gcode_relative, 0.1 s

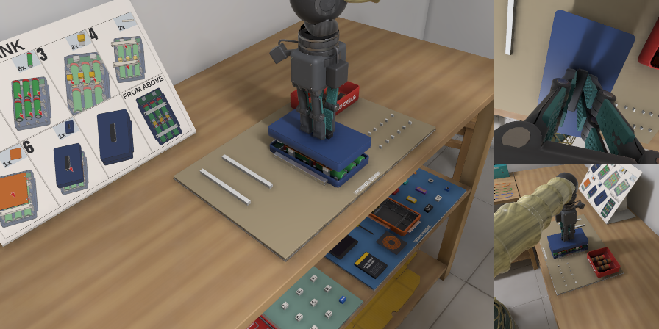R 684 196 84, 0 0 -100, 35 -94 0, 13. Camera 103 533 556, 73 -24 -64, -39 -92 -9

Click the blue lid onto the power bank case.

G91 G1 X0.8 Y-0.4 Z-3.0 A0.0 B0.0 C0.0 S0.1
